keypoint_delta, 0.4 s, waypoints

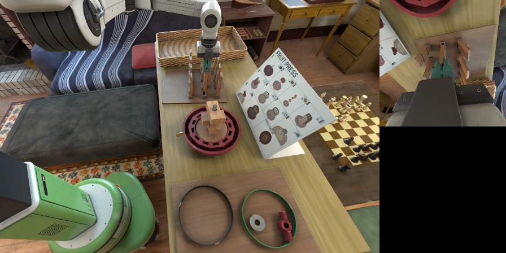R 73 507 692, 0 100 1, -100 0 -1, 8. Base. Camera 705, -1 82 57, 100 1 0

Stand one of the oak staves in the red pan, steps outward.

R506429449492500506508500496 B500500500
